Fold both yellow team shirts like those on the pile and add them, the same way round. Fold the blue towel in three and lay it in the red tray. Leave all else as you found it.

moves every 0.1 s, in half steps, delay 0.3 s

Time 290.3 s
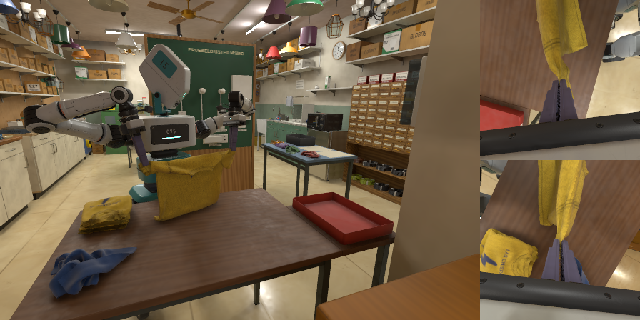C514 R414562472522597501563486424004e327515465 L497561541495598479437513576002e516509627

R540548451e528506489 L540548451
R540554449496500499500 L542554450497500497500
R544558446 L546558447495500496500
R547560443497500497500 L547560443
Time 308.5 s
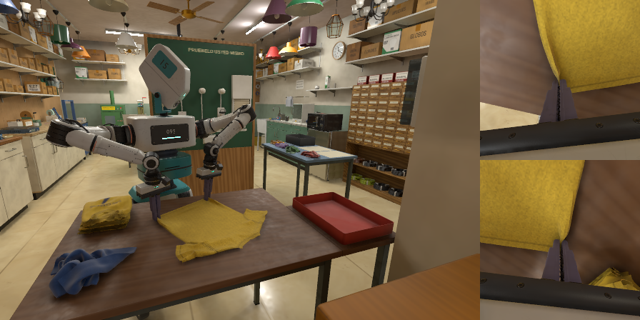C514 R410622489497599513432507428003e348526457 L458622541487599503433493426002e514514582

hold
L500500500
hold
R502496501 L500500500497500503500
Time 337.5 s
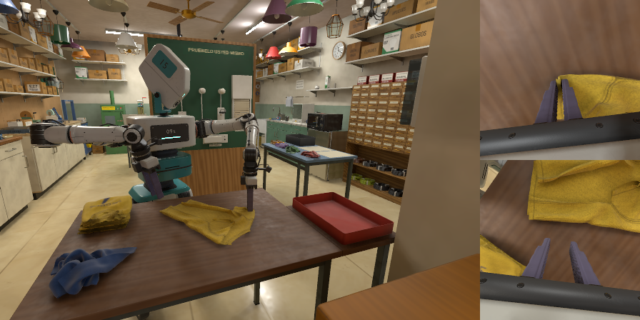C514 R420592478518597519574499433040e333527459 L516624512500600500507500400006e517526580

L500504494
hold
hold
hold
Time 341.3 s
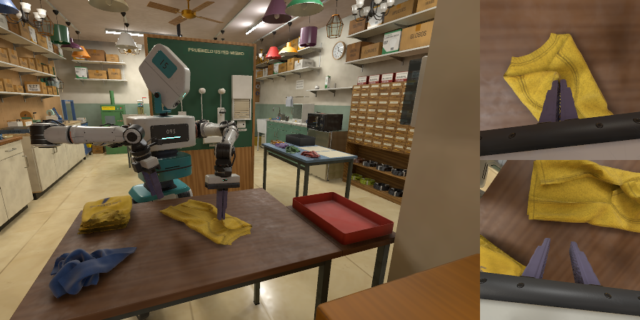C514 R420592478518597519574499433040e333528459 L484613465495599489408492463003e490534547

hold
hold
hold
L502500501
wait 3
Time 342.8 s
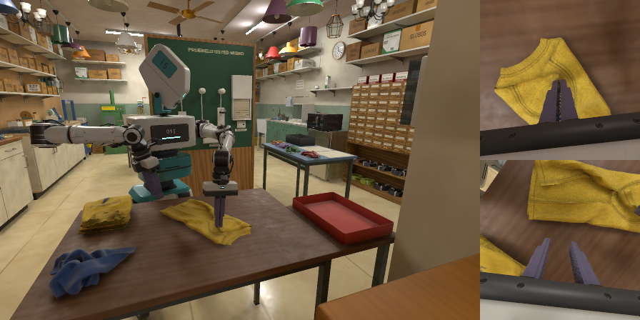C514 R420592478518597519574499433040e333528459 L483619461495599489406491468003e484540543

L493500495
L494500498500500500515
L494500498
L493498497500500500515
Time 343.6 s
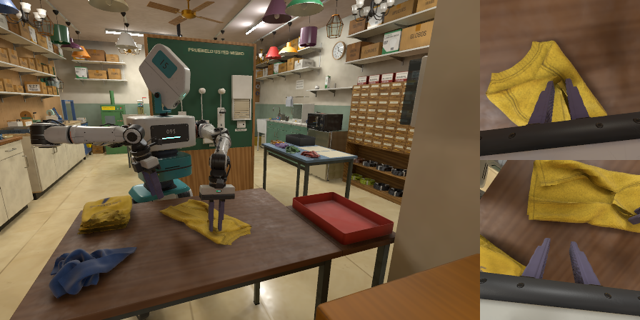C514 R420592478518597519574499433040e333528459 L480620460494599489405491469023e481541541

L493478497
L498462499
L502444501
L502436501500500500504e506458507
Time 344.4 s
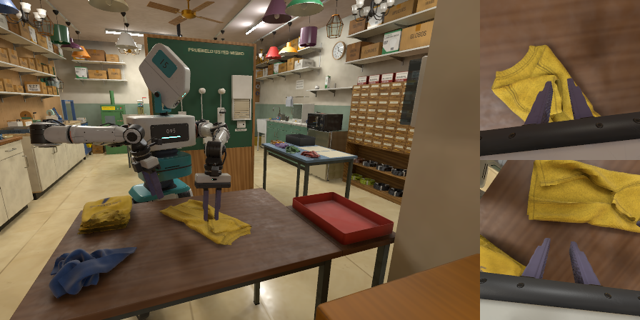C514 R420592478518597519574499433040e333527459 L476605458495599489405491469030e480533541

hold
hold
L500500500
hold
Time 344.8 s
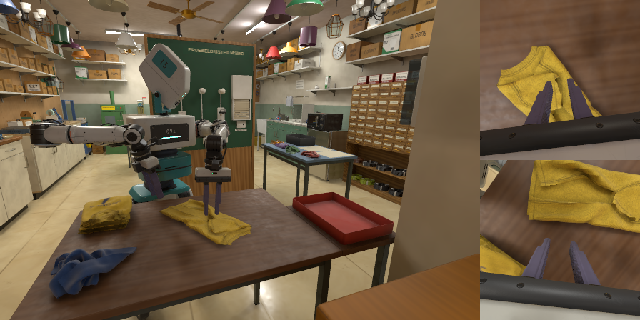C514 R420592478518597519574499433040e333527459 L476603459494599489405491469030e480532541

L499500504498504499500
R499502502 L497500507498512499500
R500504506499500502500 L494500515499520497503
R498506510 L489502524499522497500
R497508514497500501500 L483502534500522500500
R498510516497500503500 L479504544500520500500
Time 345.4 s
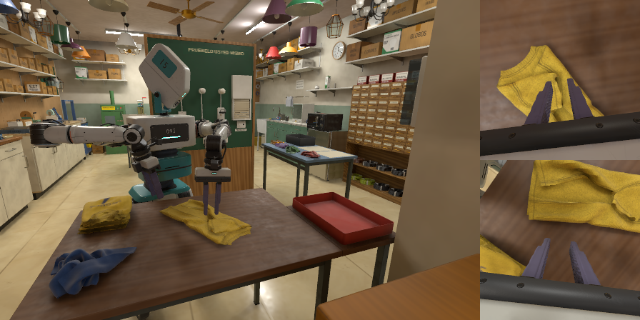C514 R420593478518597519574499433040e333527459 L476603460494599489404492475030e483530543

R497510518 L477504551498520499500e543474533
R498512523497500501500 L472504558498522499500
R497514525497500501500 L470504563501522498500
R496514526 L468504569501522498500
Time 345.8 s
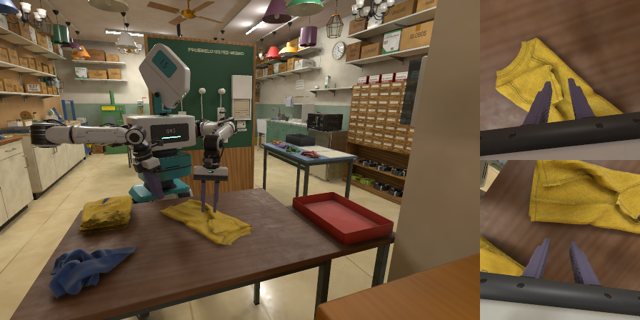C514 R420595481516597517574500433040e335527459 L472603468494599489401493491033e492526549

R496516526499500502503e509494499 L466504573500522500503
R498516529499500504500 L466506575500522500500
R498516529497500503500 L465506577501522498504e524482533
R495518530 L462506578501520498500e520480531
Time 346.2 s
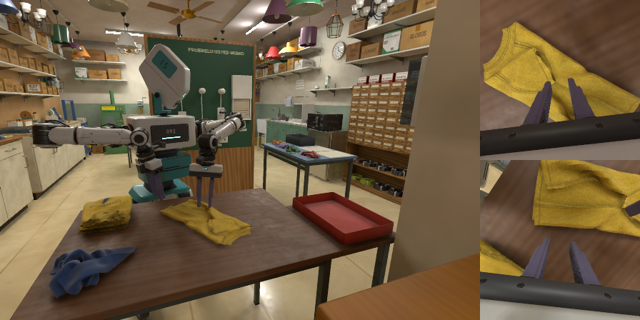C514 R419598486515598516574499433040e336527459 L466604482494599489400495507033e501522558

R495516530499500502500 L462506580501520498500e517484528
R497516531 L464506578502522501500e517488528
R498516529497500501500 L467506575502522501500
R496516528497500501500 L466506573501522498500
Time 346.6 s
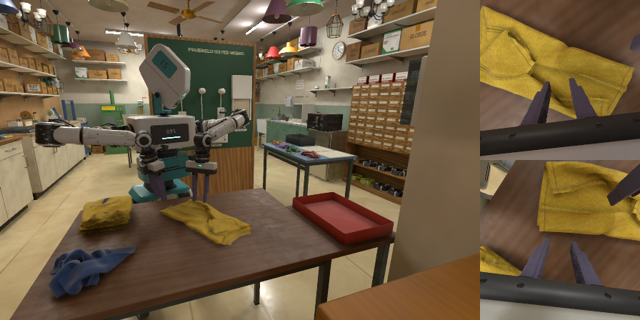C514 R418601493513598514574500433043e340527458 L458606499494599488403496523037e506518565

R496514526497500501500 L465506570501522498504
R497514525497500501500 L469506565500522500500
R498514523499500504500 L474504559500520500500e504490512
R499512521499500504500 L476504553501520498500
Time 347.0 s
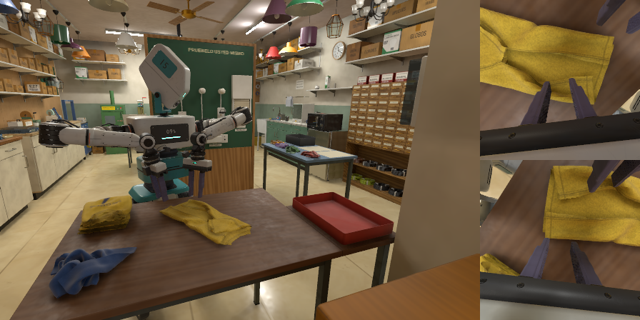C514 R417605499512599512574499433043e344527457 L450607515493599489408498539037e508516570

R497510518 L479504545501522498504
R497508514497500501500 L481504540501522498500
R498506510 L485502529498522499500
R500504506497500501500 L491502518498522499500
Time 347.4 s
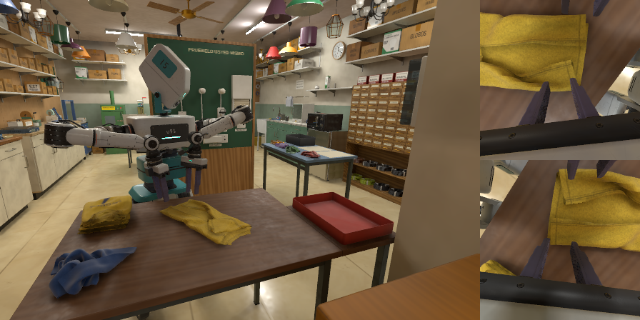C514 R417608504510599511574500433043e348527457 L444608527492599490415499553043e509515572

L496500511500516500500
R499500502
hold
hold
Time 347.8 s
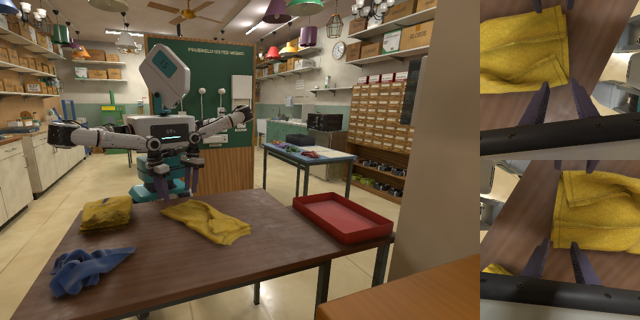C514 R417609506509599509574499433043e351527457 L441608533492599490425500566043e509515572

hold
R500510500 L500510500501500498500
R500520500498500499500 L499522502499500497500
R497534501 L497536501497500497500
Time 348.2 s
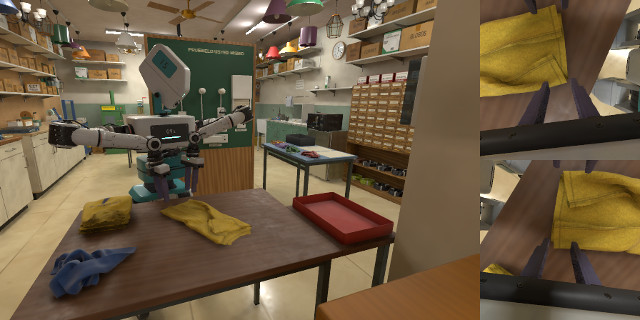C514 R417609506509599509574499433043e351527457 L441608533491599491426500567043e510515572

R497544503497500497500 L499544502497500497500
R497550503 L497548501e494518481
R499548504497500497500 L497548501496500499500
R499538502497500497500e509518499 L499538502497500497500
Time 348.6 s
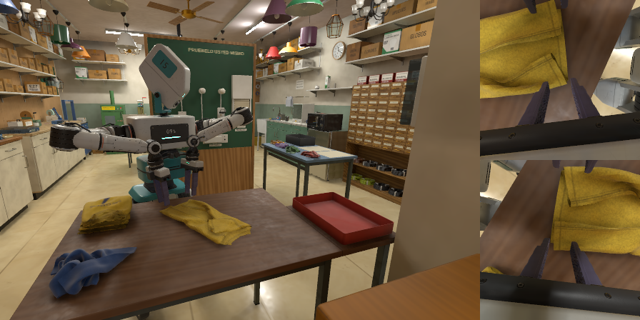C514 R416616506510599507574498433043e352531456 L441615534494599489426503567043e508518569

R497526501e503510499 L499524502
R500512500e501502498 L499512502498500499500
R500504500
R500504500500500500500 L500502500
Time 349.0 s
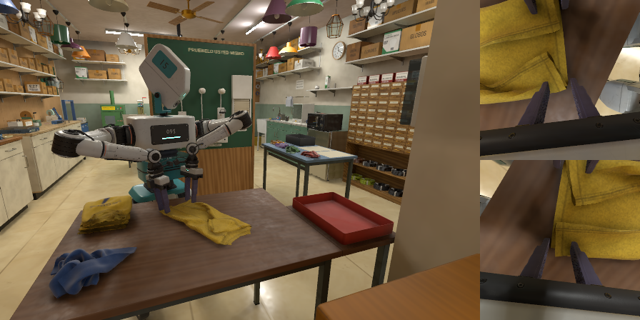C514 R416624507512599506574495433043e354535456 L441623534495599488426505567043e507522565

hold
R498504499500500500495 L500500500501500498494
R501504498 L503500499
R503504497500500500488 L506500496500500500488
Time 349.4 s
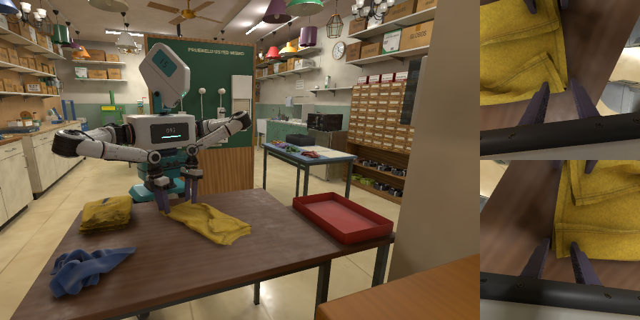C514 R416624507512599505574494433042e354535456 L441624534495599487426505567043e507522565

R505504493 L507500494
R504504495500500500490 L507500494500500500490
R507504494500500500490 L504500495500500500490
R504504495500500500497 L506500496500500500490
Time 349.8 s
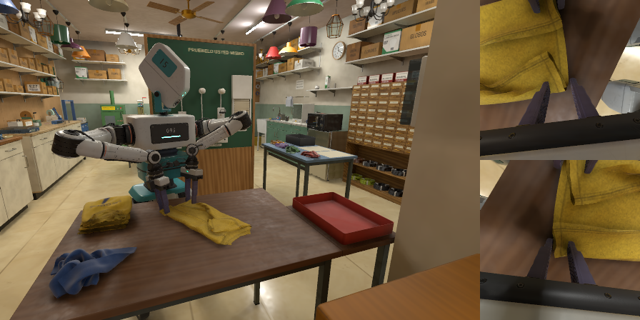C514 R416624507513599505574494433030e354535456 L442624533496599487426506567031e507522565

R505504493 L507500494500500500490
R504504495500500500491 L507500494
R505504493500500500491 L507500494499500497500
R504504495500500500497 L507500494
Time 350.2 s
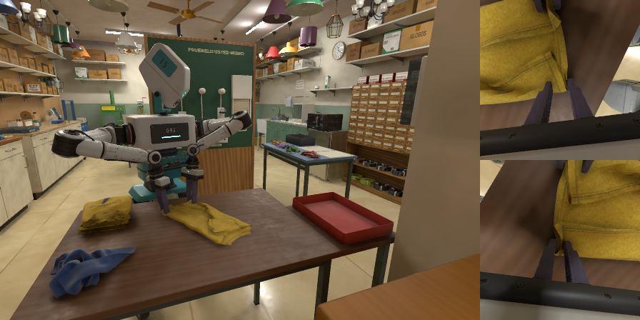C514 R418624505514599505574493433018e354535456 L443624532496599487426506567031e507522566

R507504494 L504502495500500500490
R507504494500500500503 L504502495500500500490
R504504495 L503500497500500500494
hold
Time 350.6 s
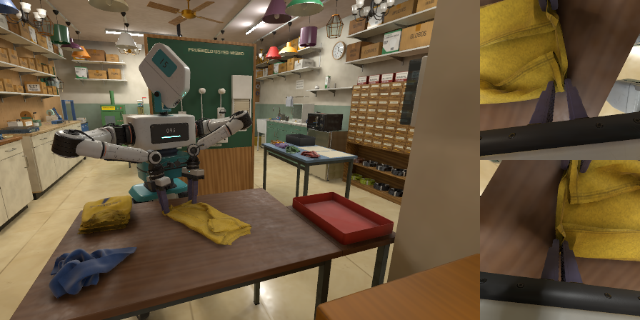C514 R419624505514599504574492433005e354535456 L444624531497599486426507567012e508522566

L503500499500500500504
R501504498500500500497 L501502498500500500497
hold
R501504498
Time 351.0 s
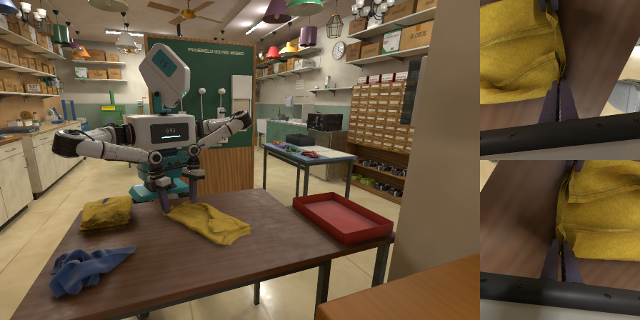C514 R419624504514599504574492433007e354535456 L444624531497599486426507567004e508522566

R501504498499500502504 L502500501
hold
R501504498500500500507
R501504498500500500490
L501502498
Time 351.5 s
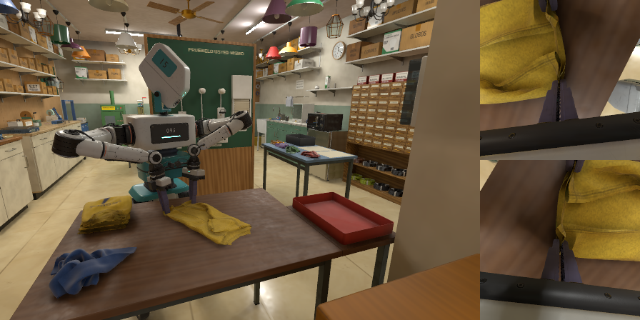C514 R419624504514599504574492433005e355535456 L444624531497599486426507567003e508522566

R501504498
hold
hold
hold
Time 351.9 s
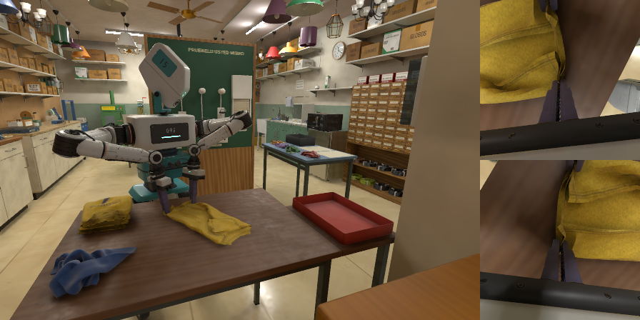C514 R420624504514599504574492433005e355535456 L445624531497599486426507567003e508522566

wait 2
R498494499502500501500 L500490500
R498482499503500503500 L497478501502500501500
R497464501 L497464503
R497452503501500503500 L496454505501500503500
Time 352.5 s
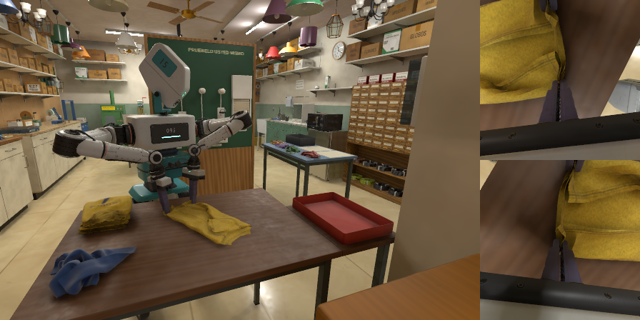C514 R419624504514599504574492433004e354534456 L444624531497599486426507567003e508521566

R496446505503500503500 L496448505503500503500
R497446503 L497446503503500503500e502466522
R497448501e492466505 L497448501e500466522
R498450499501500503500 L497448501501500503500e500470522
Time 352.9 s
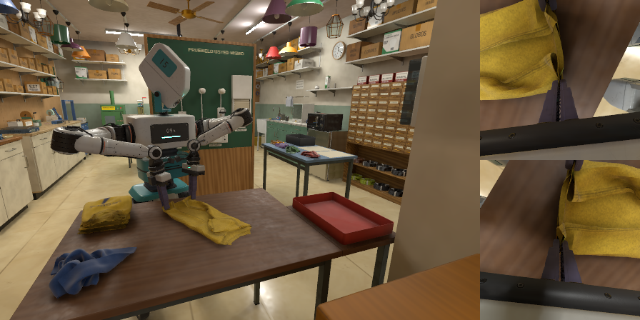C514 R419617504513599505574494433004e353531456 L444616531496599487426506567003e508518569

R500448500503500503500 L500448500504500501500
R503446499 L503448497504500501500
R503448497 L503450497
R503452497501500503500 L503450497501500503500
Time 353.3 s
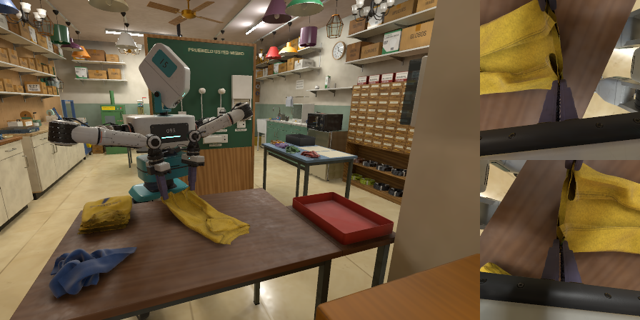C514 R418604504511599507574497433004e350523457 L443603532494599488426503567003e509509575

R504458495503500503500 L504456495
R507464494 L507464494502500501500
R513470488503500503500 L515472489504500501500
R522474481503500503500 L522476481503500503500
